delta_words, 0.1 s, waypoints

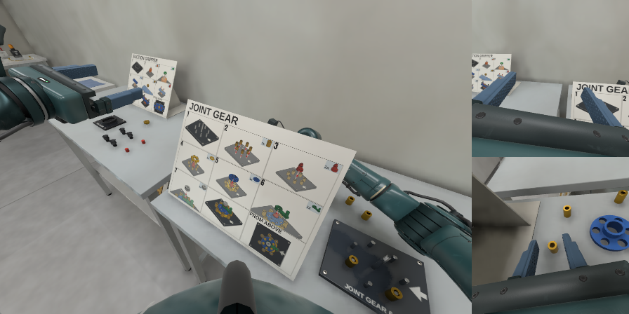R 48 395 466, -76 58 29, 36 0 93, 41. L -254 105 369, 38 7 92, 88 27 -39, 110. Base. Camera 1296, 0 64 77, 100 0 0

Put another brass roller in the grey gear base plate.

R left 8 down 23 away 3 tipaway 0 L right 0 B500500500
